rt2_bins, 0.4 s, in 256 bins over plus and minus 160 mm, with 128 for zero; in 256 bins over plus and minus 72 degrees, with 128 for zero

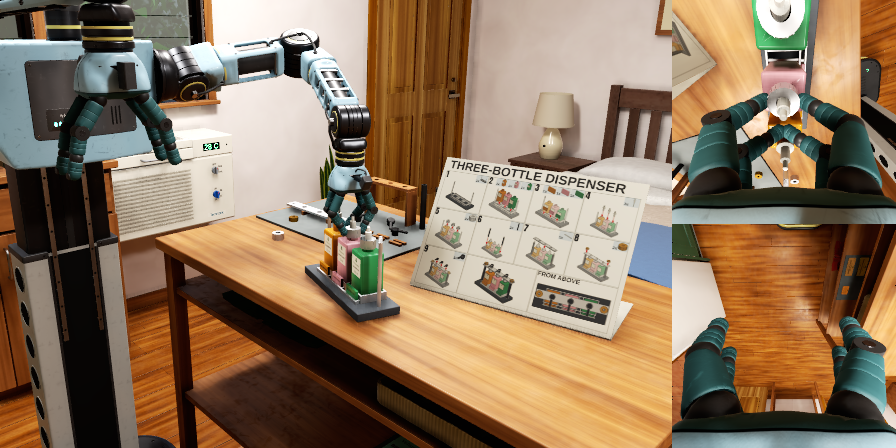R 555 -125 382, 0 0 -100, 0 100 0, 112, tips 19 -66 131, 19 66 131, -19 66 131, -19 -66 131. L 418 411 144, 0 0 -100, -34 -94 0, 24, tips 19 19 130, 19 -21 131, -19 -5 126, -19 5 126. Base. Camera 1315 -444 548, -70 64 -31, 67 74 1

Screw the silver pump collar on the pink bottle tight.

0 128 128 128 128 128 128 0 128 128 128 128 128 128 128 128 128 128 128 128 129 130 128 128 128 113 234 128 128 128 128 128 128 128 128 128 128 128 128 128 128 128
